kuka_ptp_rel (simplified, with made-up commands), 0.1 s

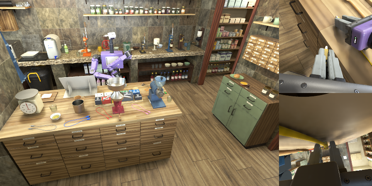R joints 62 13 103 77 86 50 -59, 516 168 18, 0 84 -55, -100 0 0, 20. L joints 119 2 60 116 -50 -118 19, 395 76 65, 42 58 -69, 81 -59 -1, 8. Torso joints 758. Base. Camera 2514 44 1128, -84 14 -53, 15 99 1

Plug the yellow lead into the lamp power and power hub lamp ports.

R: PTP_REL {A1 0.00, A2 0.03, A3 0.00, A4 0.05, A5 -0.02, A6 -0.01, A7 0.04}
R: GRIP(3.8)
L: GRIP(0.0)
